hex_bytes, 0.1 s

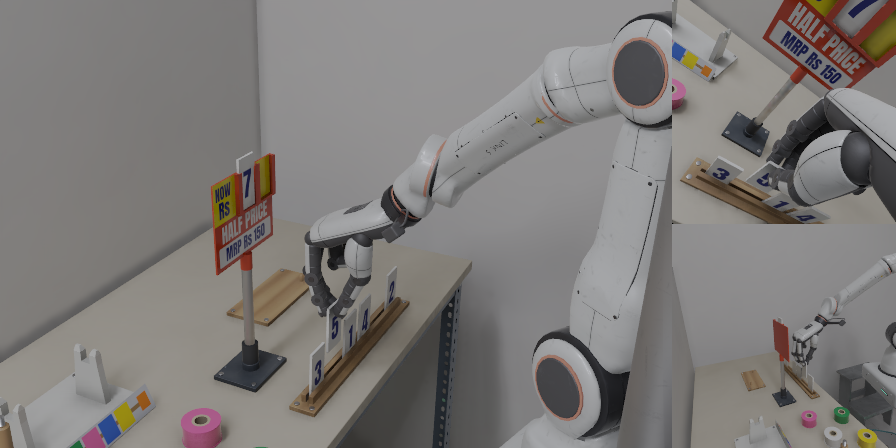R 2 632 1106, -8 100 5, -87 -10 48, 0, tips 22 56 177, 34 76 178, 9 76 178, -14 60 80, -31 59 72. Base. Camera 771, 0 41 91, 100 -1 0

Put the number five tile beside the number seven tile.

80483A6F6800800800FFF800800800800800800800800800800800800800800800800800800
